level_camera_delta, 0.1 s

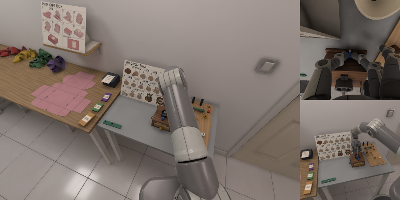R 149 848 672, -10 97 -24, 93 0 -36, 8, tips 0 -17 176, 30 94 176, 0 14 178, -30 95 176. Base. Camera 900, 0 74 67, 100 0 0

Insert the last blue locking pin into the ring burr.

R500491501497501501492t500506498i500500500m500491496r500501499 B500500500
